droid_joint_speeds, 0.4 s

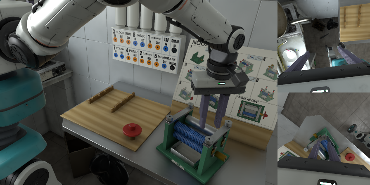R joints 15 124 -50 91 -52 58 123, 279 -655 219, 9 -2 -100, -47 88 -7, 34. L joints 132 55 -95 116 -54 105 -115, 331 230 406, 0 0 -100, 0 -100 0, 128. Torso joints 401. Base. Camera -250 -695 578, 77 42 -47, 49 -87 2

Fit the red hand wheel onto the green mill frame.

[0.33, 0.43, -0.43, 0.95, 0.00, -1.40, 0.77, 0.70, 0.00, 0.00, 0.00, 0.00, 0.00, 0.00, 0.00, 0.00, 0.000, 0.000, 0.000, 0.000]
